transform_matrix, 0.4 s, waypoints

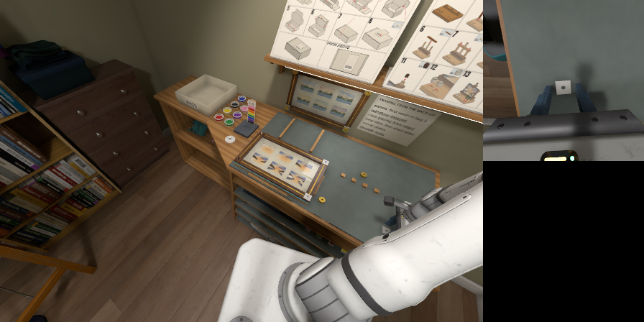R 362 -294 849, 0 0 -100, 99 -17 0, 42. Base. Camera -4 173 1526, 59 19 -78, 30 -95 0
matrix: 0.168 0.986 -0.003 0.362 0.986 -0.168 0.000 -0.294 -0.001 -0.003 -1.000 0.849; gripper: 0.042
base: 0.000 0.000 0.000

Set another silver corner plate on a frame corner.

matrix: 0.168 0.986 -0.001 0.362 0.986 -0.168 -0.001 -0.294 -0.002 -0.001 -1.000 0.841
